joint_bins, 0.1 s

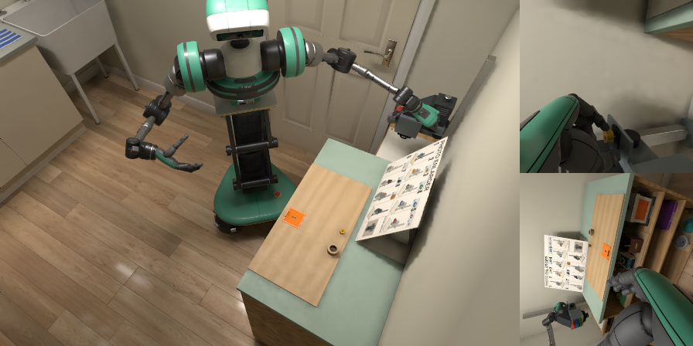R joints -10 37 30 115 116 -89 65, 347 -249 1103, -22 96 16, 71 27 -65, 96, tips 15 -12 123, 21 106 124, 4 106 125, -13 107 122, -28 104 102. L joints -32 56 45 91 23 -56 0, 303 773 957, -25 59 -76, -91 -41 -2, 15, tips 15 -29 125, 14 -74 127, 6 -44 71, -10 -40 64, -21 -39 58. Torso joints 316. Base. Camera 1199 -111 2064, -59 8 -81, 19 98 -4

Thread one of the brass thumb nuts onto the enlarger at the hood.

128 128 127 128 128 128 128 255 128 128 128 128 128 128 128 128 128 128 128 128 128 128 128 132 132 122 124 128 128 131 22 128 128 128 128 130 127 128 128 129 128 128 130 128 128 128 128 128 128 128
